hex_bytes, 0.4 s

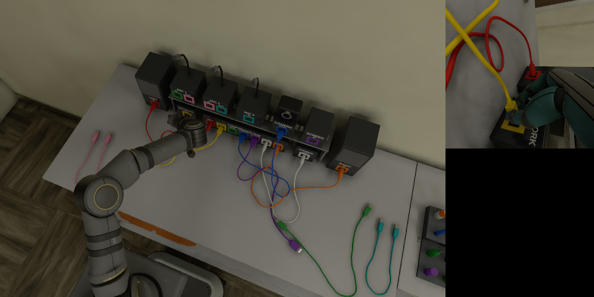R -149 964 557, 21 81 55, -91 -3 40, 2, tips 12 28 105, 13 48 106, 6 38 53. Base. Camera 1000, -1 91 42, 100 1 0

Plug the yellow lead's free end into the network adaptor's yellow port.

7D07F78287B580377BFEA800800800800800800800800800800800800
